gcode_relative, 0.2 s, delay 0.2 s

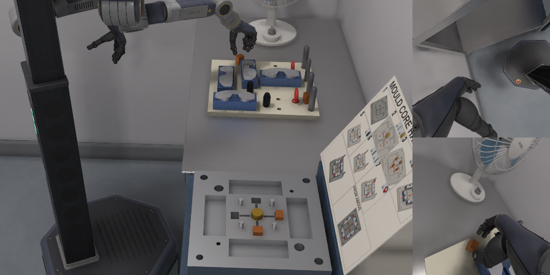R 576 85 76, 0 -1 -100, 97 24 0, 35, tips 15 22 124, 24 71 126, 6 72 125, -10 40 66, -21 39 59. L 117 259 63, -67 14 -73, -75 -9 66, 96, tips 15 12 123, 21 -106 124, 4 -106 125, -13 -107 122, -28 -104 102. Base. Camera -243 -1524 1087, 31 72 -62, 92 -39 1

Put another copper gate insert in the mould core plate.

T1 G91 G1 X0.0 Y0.0 Z0.0 A0.0 B0.0 C0.0 S35.2
